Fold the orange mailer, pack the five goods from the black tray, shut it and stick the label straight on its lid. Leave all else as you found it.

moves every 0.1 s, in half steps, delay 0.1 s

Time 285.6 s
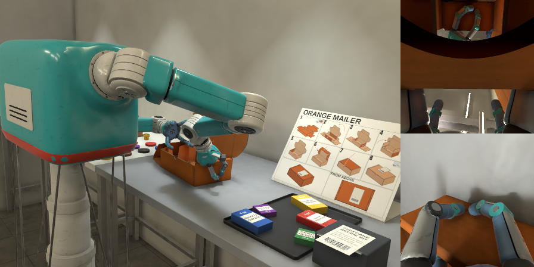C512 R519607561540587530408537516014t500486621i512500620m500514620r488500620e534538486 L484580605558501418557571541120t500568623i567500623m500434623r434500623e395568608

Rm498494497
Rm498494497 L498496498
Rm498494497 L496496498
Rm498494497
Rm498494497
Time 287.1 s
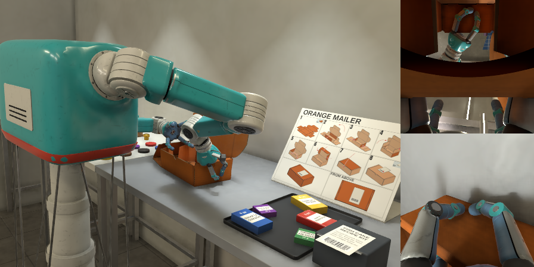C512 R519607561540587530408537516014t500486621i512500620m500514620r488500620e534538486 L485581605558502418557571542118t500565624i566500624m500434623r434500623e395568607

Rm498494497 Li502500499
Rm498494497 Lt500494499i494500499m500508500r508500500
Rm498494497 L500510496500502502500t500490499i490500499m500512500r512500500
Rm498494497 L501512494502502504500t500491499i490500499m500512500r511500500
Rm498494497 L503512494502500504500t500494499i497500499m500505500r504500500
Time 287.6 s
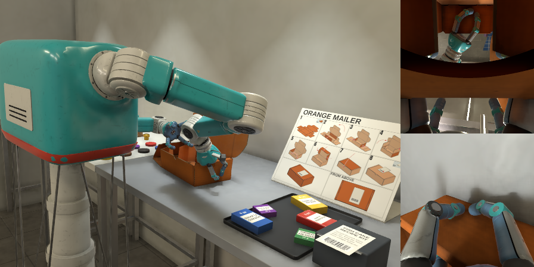C512 R519607561540587530408537516014t500486621i512500620m500514620r488500620e534538486 L485581604557504418557571543100t500556624i557500624m500442623r442500623e395568607

Rm497494497 L501514494502500502500t500499500
Rm497494497 L501514494502500502500t500493501i479500499m500522499r522500499
Rm497494497 L501516492502500502500t500477498i458500490m500544490r545500490
Rm497494497 L499516492502500502500t500464490i448500477m500555477r556500477
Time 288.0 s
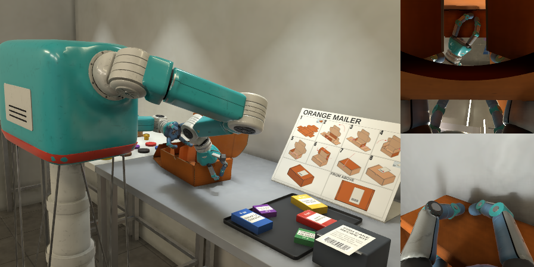C512 R519607561540587530408537516014t500486621i512500620m500514620r488500620e534538486 L486582603557508418555570545079t500548624i543500624m500455623r454500624e395568608

Rm497494497 L499514492500500502500t500474491i470500487m500532487r532500487
Rm497494497r506500498 L499510494500500502500t500525501i534500507m500466507r466500507
Rm497494497 Lt500541505i542500513m500458513r458500513
Rm497494497 L500498496t500544502i542500509m500460509r460500509
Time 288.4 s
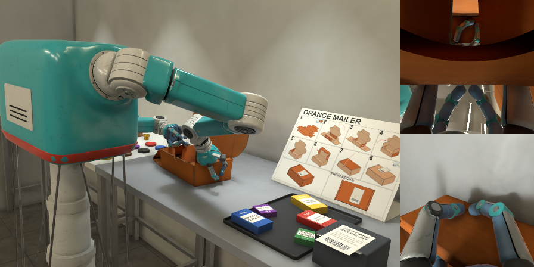C512 R519607561540587530408537516014t500486621i512500620m500514620r488500620e534538486 L486585602557510418554570547043t500534622i522500619m500477620r477500620e395568607

Rm497494497r506500497 Lt500529497i528500500
Rm497494497 Lt500522496i520500498
R500498500m497494497 L500498500500500500500i515500498
Rm497494497 Li510500498
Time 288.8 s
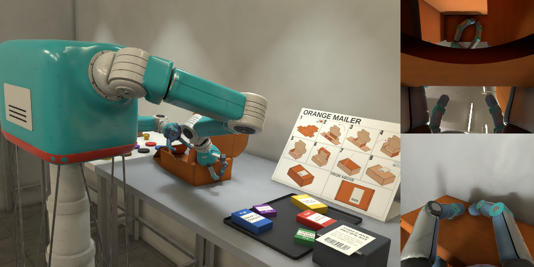C512 R520607561540587530408537516014t500486621i512500621m500514620r488500620e534538486 L486583602556511418555570547092t500554623i556500623m500449623r449500624e395568607

Rm497494497 Lt500515496
Rm497494497 Lt500511497i498500500
Rm497494497 Lt500510497i496500500
Rm497494497 Lt500509498i494500500
Rm497494497 L499510506496496502500t500508498i495500500
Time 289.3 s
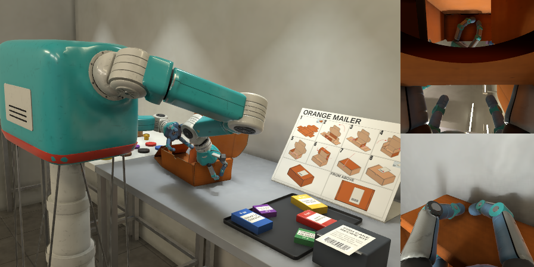C512 R519607561540587530408537516014t500486621i512500621m500514620r488500620e534538486 L486583601556511418555569547097t500558622i559500622m500448623r448500623e395568607

Rm497494497 L499518510492494501500t500507499i495500500
Rm497494497 L499520508494494501500t500507499i496500500
Rm497494497 L500520500498496502500t500509499i498500500
Rm497494497 L500518498
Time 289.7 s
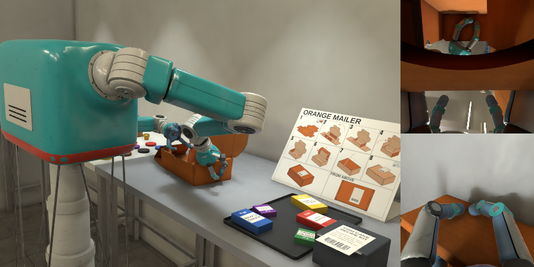C512 R519607561540587530408537516015t500486621i512500621m500514620r488500620e534538486 L486583603558510419554570547091t500552623i552500623m500448623r448500623e395568607

Rm497494497
Rm497494497
Rm497494497
Rm497494497 Lt500509499i498500501m500502500r501500500
Rm497494497 L498504500t500494500i489500500m500510500r509500500
Rm497494497 L496488502496500504500t500491500i488500500m500512500r511500500
Rm497494497 L496474504500500504500t500490500i488500500m500512500r511500500
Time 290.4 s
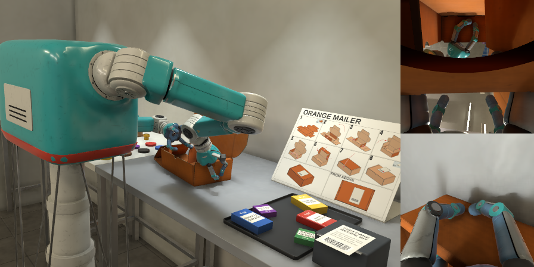C512 R519607561540587530408537516015t500486621i512500621m500514620r488500620e534538486 L486584603558511420553570548086t500550623i548500623m500450623r450500623e395569607

Rm497494497 L497466506504500502500t500493500i488500500m500512500r512500500
Rm497494497 L497474508511500507500t500489500i488500500m500512500r512500500
Rm497494497 L499482510519500512500t500488500i488500500m500512500r512500500
Rm497494497 L499490512525500514500t500488500i488500500m500512500r513500500
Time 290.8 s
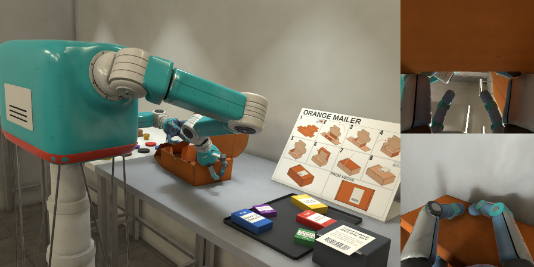C512 R520607561540587530408537516014t500486621i512500621m500514620r488500620e534538486 L486579604558516420550570551060t500539623i534500623m500465623r464500624e393568609

Rm497494497 L499496512529500515500t500488500i488500500m500512500r513500500
Rm497494497 L499498512533500517500t500488500i488500500m500513500r513500500
Rm497494497 L499498512533500517500t500488500i487500500m500513500r514500500
Rm497494497 L501498512531500517500t500488500i489500500m500512500r513500500
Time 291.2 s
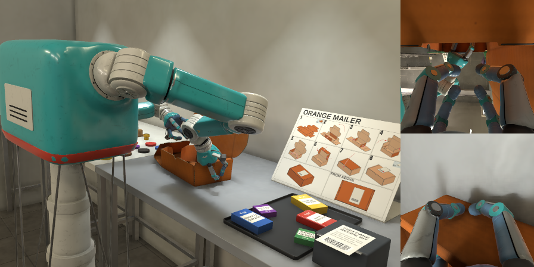C512 R520607561540587530408537516014t500486621i512500621m500514620r488500620e534538486 L486579607554542427541562567027t500521623i519500624m500480624r480500624e392562616

Rm497494497 L501500512531500517500t500493500i494500499m500507499r507500499
Rm497494497 L501500512531500517500t500495500i496500499m500505499r505500499
Rm497494497 L501500508529500517500t500492496i487500493m500513493r514500493
Rm497494497 L503500506529498517500t500499500i499500500m500501500r502500500
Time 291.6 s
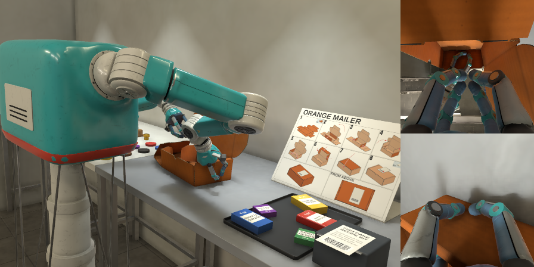C512 R520607561540587530408537516014t500486621i512500621m500514620r488500620e534538486 L486580610548561437535552578010t500512623i511500623m500489623r489500624e393558619

Rm497494497 L503500506527498514500t500494497i491500495m500509495r509500495
Rm497494497 L504502504525498514500t500501501i502500501m500498501r498500501
Rm497494497 L504502502525498512500t500500501i502500501m500499501
Rm497494497 L506502501525498512500
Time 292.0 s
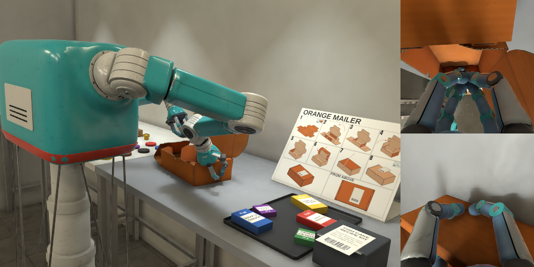C512 R520607561540587530408537516014t500486621i512500621m500514620r488500620e534538486 L487581612541577452529539587003t500509622i507500622m500492622r493500622e396552621

Rm497494497 L506504501523496512500
Rm497494497 L508502501523496512500e518476504
Rm497494497 L506502501523498512500
Rm497494497r507500496 L506502503523498512500
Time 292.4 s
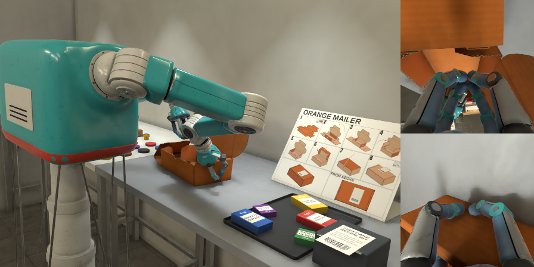C512 R520607561540587530408537516014t500486621i512500621m500514620r488500620e534538486 L488583613534588467523526594006t500510623i509500623m500490623r491500623e399548622

Rm497494497 L506504501523498512500
Rm497494497 L506504501525496512500
Rm497494497r506500497 L506502501525496510500
Rm497494497 L506502501523498510500
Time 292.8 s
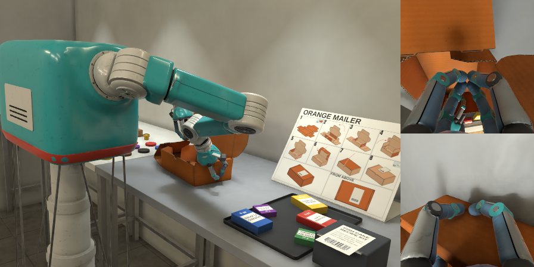C512 R520607561540587530408537516014t500486621i512500621m500514620r488500620e534538486 L490584613526595484520511597006t500510623i509500623m500490623r491500623e404544621

Rm497494497 L506504501523498512500
Rm497494497 L506504503523496512500
Rm497494497 L506504503523496512500
Rm497494497 L504500500517498508500
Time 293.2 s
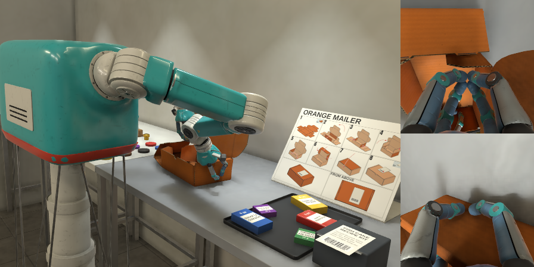C512 R520607561540587530408537516014t500486621i512500621m500514620r488500620e534538486 L491585614518598501517495598006t500510623i509500623m500490623r491500623e410540618

Rm497494497
Rm497494497
Rm497494497
Rm497494497
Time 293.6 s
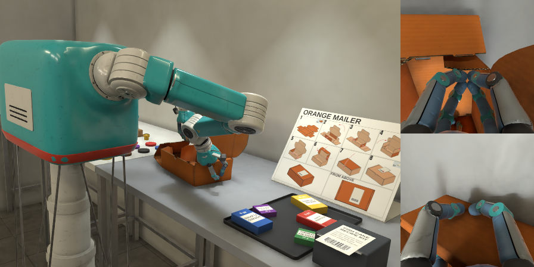C512 R520607561540587530408537516014t500486621i512500621m500514620r488500620e534538486 L491586615514599509517489598006t500510623i509500623m500490623r491500623e412539617

R500496500m497494497 L498504500
R500492500m497494497 L496514500
R500488498m497494497 L494518499502502500500
R498486498i496500498m497494497 L494518499
R498488498m497494497 L496514500
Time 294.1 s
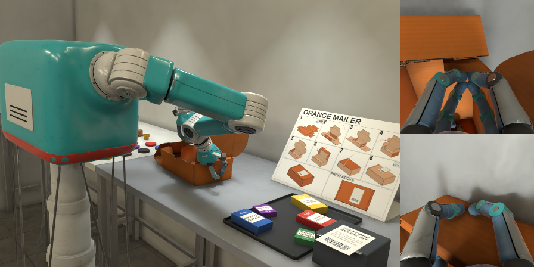C512 R520606561540587530408537516014t500486621i512500621m500514620r488500620e534537486 L491589615514599509517488598006t500510623i509500623m500490623r491500623e412540616

Rm497494497 L496512500
Rm497494497 L498514500
Rm497494497r507500496 L498516500
Rm497494497 L498518498i505500504
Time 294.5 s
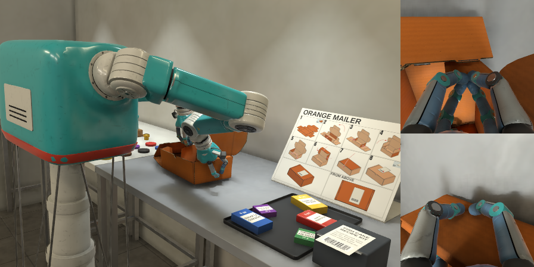C512 R520605561540587530408537516014t500486621i512500621m500514620r488500620e535537486 L490591615515598510518488598006t500510624i506500620m500490623r491500623e411541616

Rm497494497 L494520497
Rm497494497 L492524497i509500506
Rm497494497 L490526495i511500508
Rm497494497 L489528493i513500509
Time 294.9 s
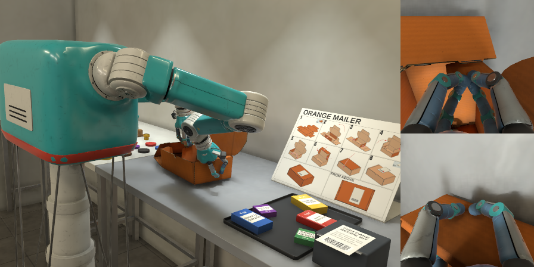C512 R520605561540587530408537516014t500486621i512500621m500514620r488500620e535537486 L490591614515598510517487598007t500510624i503500618m500490624r491500623e410542617

Rm497494497 L489528493i514500509m500502499
Rm497494497 L490526497i516500509
Rm497494496 L494524499i518500510m500503499
Rm497494496 Li519500510
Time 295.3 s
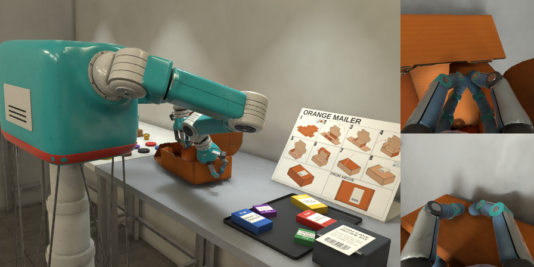C512 R519605560540587530408537516014t500486621i512500621m500514620r488500620e535537486 L488593613515598510518487598008t500510624i502500619m500489624r490500623e409543617

Rm497494497 Li521500511
Ri495500498m497492497r508500496 Li523500511
R500500500t499514492i482500488m497480488r519500487 Li525500511m500504498
R500502500t499523483i469500475m497469474r531500473 Li526500511
R500504500t499525480i466500469m498466469r534500468 Li528500511
R500504502m498466468 Li530500511m500505497r501500499
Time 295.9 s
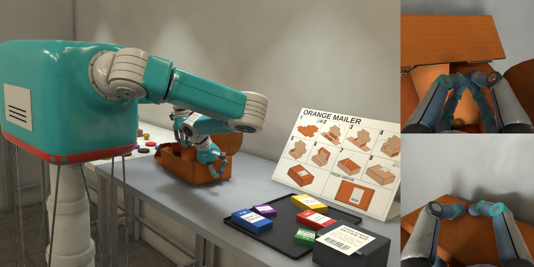C512 R519606560540587530408537516012t500488620i512500620m500513620r489500620e535537486 L488592613515598510518487598008t500510624i502500619m500489624r490500623e409543617

R500506502t499524481m498466468 Li531500511m500503498
R500506502t499524481m498466468 Li532500511m500501499
Rt499524481m498466468 Li533500512m500501500r502500500
R500500502t499524481m498466468 Li534500511
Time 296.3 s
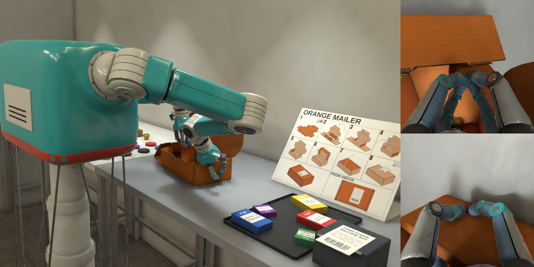C512 R520607560540587530408536516012t500488620i512500620m500513620r489500620e534538486 L488592613516598510518487598007t500510624i503500620m500490623r490500623e409543617

Rm498466468 Li535500511
Rm498466468 Li536500511
Rm498466468 Li537500511
Rt499523482m498466468 L496518502i537500511
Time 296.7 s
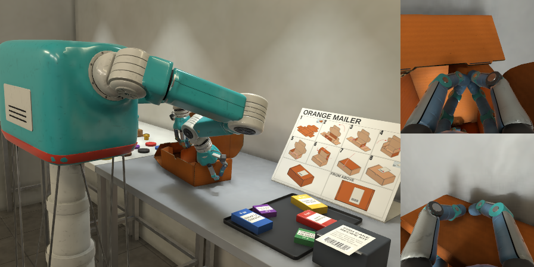C512 R520607560540587530408536516012t500488620i512500620m500513620r489500620e534538485 L488592613516598510518487598007t500510624i504500620m500489624r491500623e409543617

Rt499523482i466500468m498466468 L494500499i538500510r500500499
Rt499523482m498466468 L488486495498496504500i538500510
Rt499523482m498466468 L479478486495486506500i507500501r499500500
Rt500524481m500467471r533500469 L466476477493478507500i480500495
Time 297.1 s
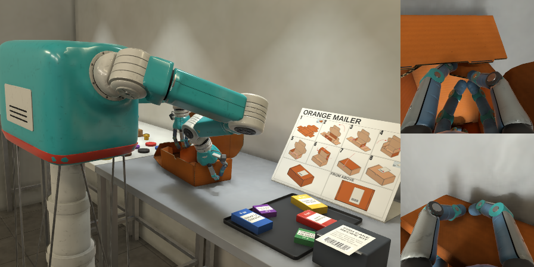C512 R520607561539587530408536516012t500488620i512500620m500513619r489500620e534538485 L487592613514599509517488598006t500510624i534500630m500490624r492500623e409543618

L452488470491472511500i474500494
L444496469489468513500i481500494
L446500471489470511500i490500496
L451502482491474509500
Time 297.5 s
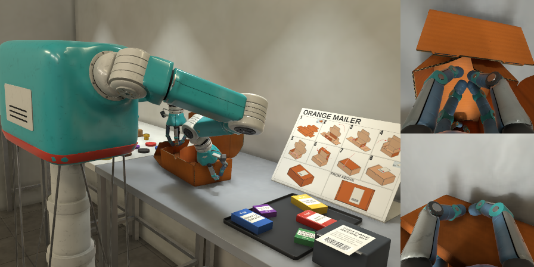C512 R520607561540587530408536516012t500488620i512500620m500513620r489500620e534538485 L478589607505600505498495600006t500510624i514500625m500490624r491500623e406545619

L464504497493484507500
L479506506496494504500
L490508505
L496510502
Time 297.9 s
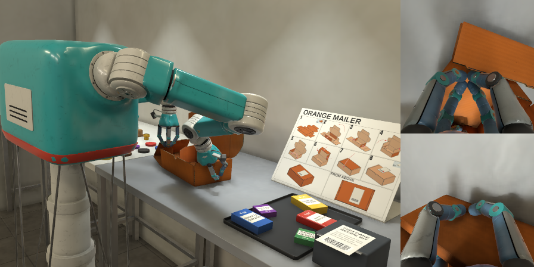C512 R520607561540587530408536516012t500488620i512500620m500513620r489500620e534538485 L470590605500600500485500599006t500510623i510500623m500490624r491500623e401548620

L500514498
L502518498500506500500i500500501
L506522495500518502500
L510526495500528502500
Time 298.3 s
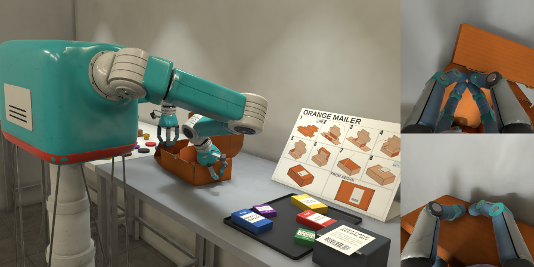C512 R519607561540587530408536516012t500488620i512500620m500513620r489500620e534538485 L470591605501600500487500599005t500509623i509500622m500490624r491500623e401548620

L515528493500534502500
L517518493500536500500
L515506491500536498500
L513504489500536498500
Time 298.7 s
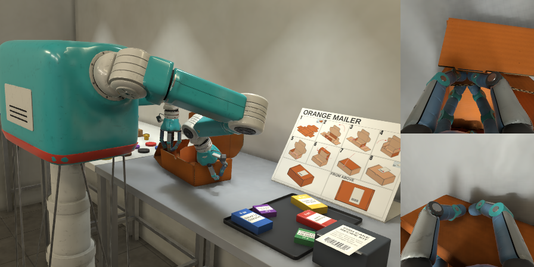C512 R520607561540587530408536516012t500488620i512500620m500513620r489500620e534538485 L473595604499600500510500600007t500510624i510500624m500490624r490500623e403548619

L511502489500536500500i498500499
L509500487498536500500t500499499m500502499
L507498487498534500500
L505498486500532500500i498500499
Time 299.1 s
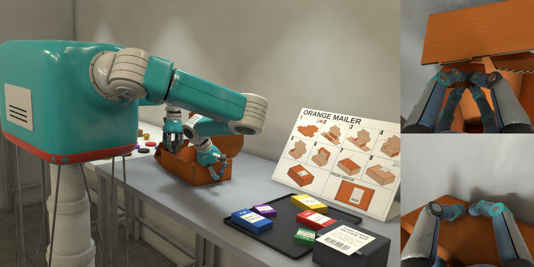C512 R520607561540587530408536516012t500488620i512500620m500513620r489500620e534538485 L476596602500600500536500593006t500510623i510500624m500490624r490500623e406546618

L503498486500530500500r501500500
L501498490500520500500
L498498500500498500500i497500499
L497498508500478500500m500502499
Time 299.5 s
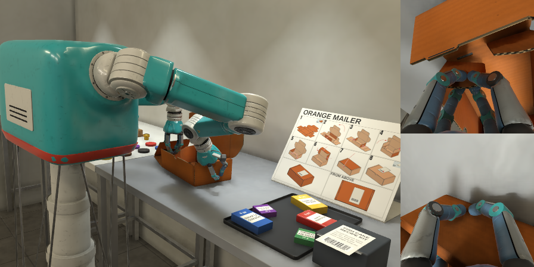C512 R520607561540587530408536516012t500488620i512500620m500513620r489500620e534538485 L476596599499600500554500584006t500510623i510500624m500490624r490500623e407545618

L495498514500468500500
L495498514500464500500t500498499i497500498m500503498
L493498513502464500500
L493498511502468500500r502500499
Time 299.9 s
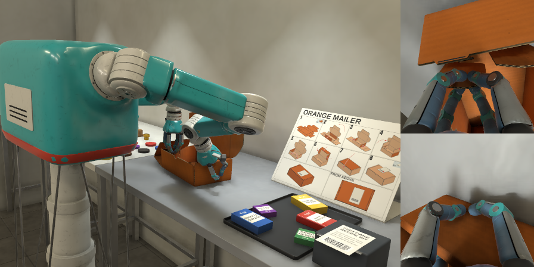C512 R520607561540587530408536516012t500488620i512500620m500513620r489500620e534538485 L476596602499600499536501593006t500510623i510500624m500490623r490500624e406546618

L495498508500482498500t500498500
hold
L500498500
hold
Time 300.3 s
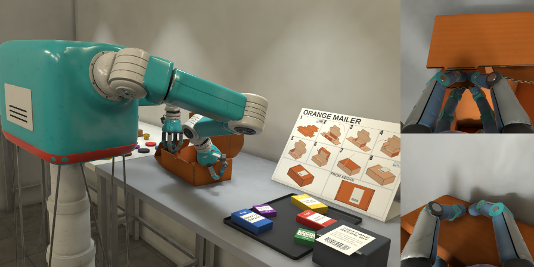C512 R520607561540587530408536516012t500488620i512500620m500513620r489500620e534538485 L475596604500600500522500598006t500509623i510500623m500490623r490500623e404547619

Lt500490495i487500493m500513493r513500493
Lt500479485i471500478m500528478r529500477
Lt500470474i462500461m500538461r539500460
Lt500470472i462500458m500538458r539500457
Lt500471474m500538459r539500458
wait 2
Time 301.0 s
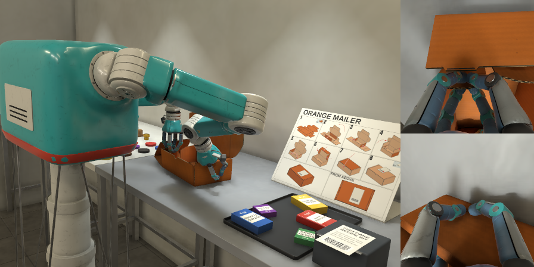C512 R520607561540587530408536516012t500488620i512500620m500513620r489500620e534538485 L475596604500600499522500598001t500506622i507500622m500492622r492500622e405547618

L500500500
L502504500
L504508500
L506512503
L506516505
L508518505
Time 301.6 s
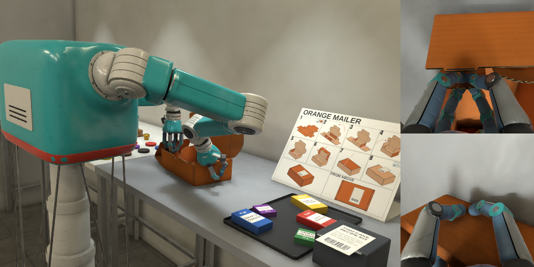C512 R520607560540587530408536517012t500488620i512500620m500513620r489500620e534538485 L475596604500600499522500597001t500506622i507500622m500492622r493500622e405547618

L508520505
L508520505
L506518505502498500500
hold
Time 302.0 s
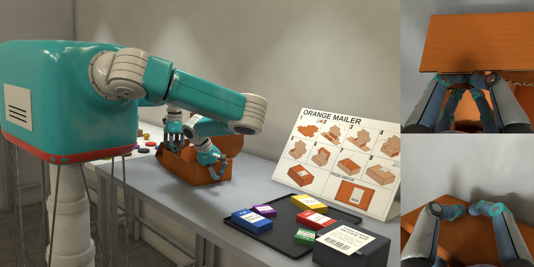C512 R520607560540587530408536517012t500488620i512500620m500513620r489500620e534538485 L477597605500600499522501597001t500507622i507500622m500492622r493500622e406547617

hold
L502512500t500473477i464500464m500536465r536500463
Lt500487491i480500487m500519487r520500486
L502510500t500501500i500500501m500500501r499500500
L500508500t500502500i502500500m500498500r498500500
L500506502t500503500i503500500m500497500r497500500
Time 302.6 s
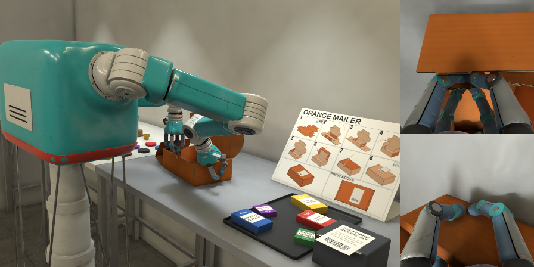C512 R520607560540587530408536517012t500488620i512500620m500513620r489500620e534538485 L477597605500600500522500598003t500508622i508500623m500491622r491500623e406547617

L498502502t500503500i504500499m500496499r497500500
L498498500t500510500i510500500m500490500r490500500
L498496498t500513500i513500500m500486500r486500500
Lt500510500i510500501m500491501r490500500
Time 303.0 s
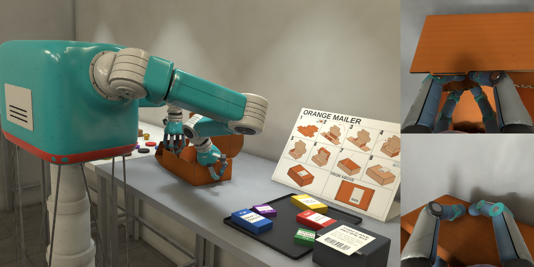C512 R520607561540587530408536517012t500488620i512500620m500513620r489500620e534538485 L477598605500600500521500598016t500515622i515500622m500485622r486500622e406547617

Lt500504501i505500501r495500501
Lm500499501
hold
L498492500t500505500i505500500m500495500r495500500
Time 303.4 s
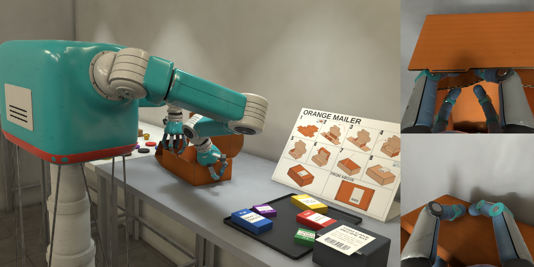C512 R520607561540587530408536516012t500488620i512500620m500513620r489500620e534538486 L477597605500600500521500598030t500522623i522500623m500478623r478500623e406547617

L500470502t500513500i513500500m500487500r487500500
L500446504500498500500t500521500i521500500m500479500r479500500
L499438506498498500500t500525500i526500500m500474500r474500500
L497444508494498495500t500523500i525500500m500475500r476500500
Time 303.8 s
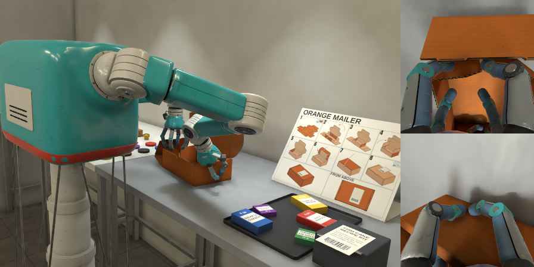C512 R520607561540587530408536516012t500488620i512500620m500513620r489500620e534538485 L477590606500600500521500598060t500538624i536500623m500464623r464500624e406545619

L495456514487498491500m500483500
L494470520481498488500r491500499
L494482524475500486500
L492490523471500483500
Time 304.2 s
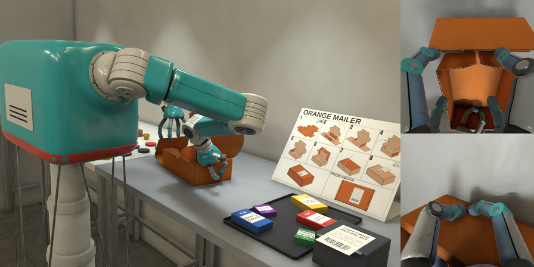C512 R520607561540587530408536516012t500488620i512500620m500513620r489500620e534538485 L476582609507599489520509598099t500556624i556500624m500444623r444500623e403542622

L490492525469500481500
L490494525470500479500
L492492527472500479500
L492492527471498481500
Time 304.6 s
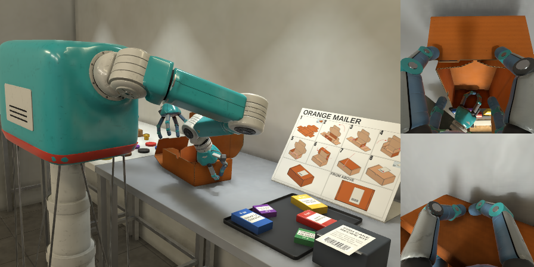C512 R520607561540587530408536516012t500488620i512500620m500513620r489500620e534538485 L475581614521592467523528593100t500556624i557500623m500443623r443500623e394546625

L494496524471500481500
L492502521471500481500
L492504519473500482500
L492508519473500482500
